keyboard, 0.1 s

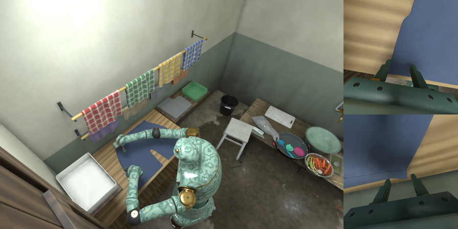R -425 1418 845, -39 85 34, -66 0 -75, 54. L -219 1418 522, -6 100 7, 66 -1 75, 52. Base. Camera 2275, 3 76 65, 100 -4 0

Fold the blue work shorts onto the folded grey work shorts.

R> f1 w1 L> f1
